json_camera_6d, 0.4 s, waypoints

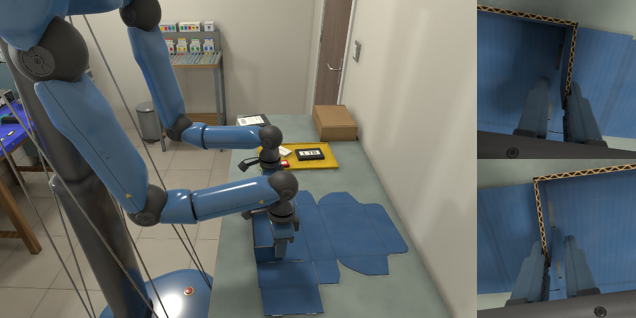R 114 250 867, 4 83 55, -10 -55 83, 20. L 103 122 1059, 3 84 55, 0 -55 84, 20. Base. Camera 745, -3 -83 -55
{"right": {"position": [0.114, 0.250, 0.867], "rotation": [-0.994, 0.087, -0.064, -0.102, -0.549, 0.830], "gripper": 0.020}, "left": {"position": [0.103, 0.122, 1.059], "rotation": [-0.999, 0.030, 0.014, -0.004, -0.547, 0.837], "gripper": 0.020}, "base": [0.000, 0.000, 0.000]}

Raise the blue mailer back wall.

{"right": {"position": [0.112, 0.237, 0.854], "rotation": [-0.995, 0.100, -0.004, -0.058, -0.547, 0.835], "gripper": 0.020}, "left": {"position": [0.104, 0.107, 1.052], "rotation": [-0.996, 0.083, 0.028, -0.022, -0.545, 0.838], "gripper": 0.020}, "base": [0.000, 0.000, 0.000]}
